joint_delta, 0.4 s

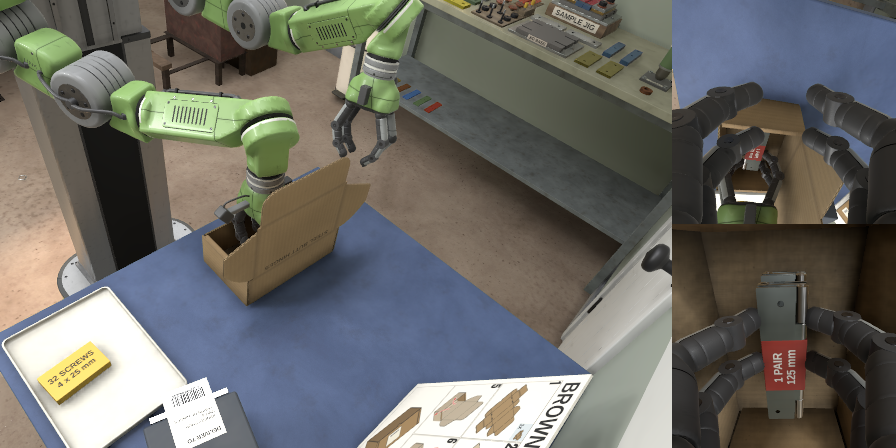R joints -23 3 62 41 47 -131 -109, 533 -13 43, 3 0 -100, -100 2 -3, 28, tips 19 -22 146, 18 22 146, -18 22 146, -18 -22 146. L joints 9 -11 86 44 76 -150 -110, 533 215 155, 12 -21 -97, 97 22 8, 30, tips 18 23 147, 18 -23 147, -18 -23 146, -18 23 147. Torso joints 719. Base. Camera 954 -403 700, -41 58 -71, 71 69 16

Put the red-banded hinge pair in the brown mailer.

R500503493499497505496501t500499500i500501500m500501500r500499500 L500500500500500500500501t500500499i500500500m500500500r500501500 B500500500
